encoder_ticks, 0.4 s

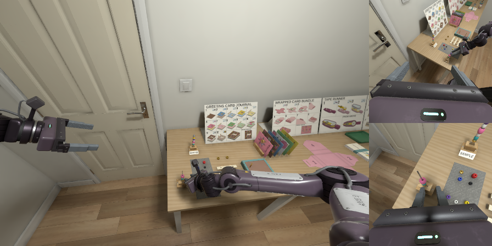R joints 51 53 -91 118 -20 -45 -92, 455 -81 95, 56 28 -78, 45 -89 0, 29. L joints 53 86 -34 110 -62 32 -116, 497 278 419, 39 -68 -62, -88 -47 -5, 110. Torso joints 813. Base. Camera 140 -9 735, 77 -11 -63, -14 -99 0
2634,2655,1010,3388,1819,1532,1003,29,2649,3030,1667,3304,1341,2408,732,110,813,0,0,2048

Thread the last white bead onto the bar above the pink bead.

2635,2795,978,3328,1890,1802,811,23,2649,3028,1666,3302,1340,2408,731,110,813,0,0,2048
